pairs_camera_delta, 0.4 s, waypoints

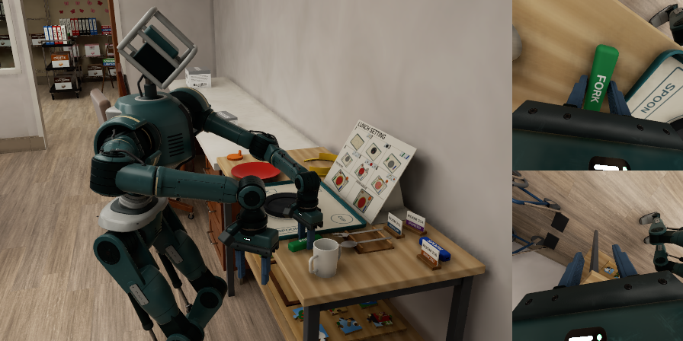R -7 242 1092, 2 94 35, -89 -14 42, 50. L 159 229 1508, 1 93 36, -49 -30 82, 36. Base. Camera 1562, -1 -94 -35

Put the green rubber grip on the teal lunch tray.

R: position x=-1 y=+0 z=-1 | L: position x=+0 y=+0 z=+0 grip=-36 | base forward=-1 left=+0 turn_left=+0.0
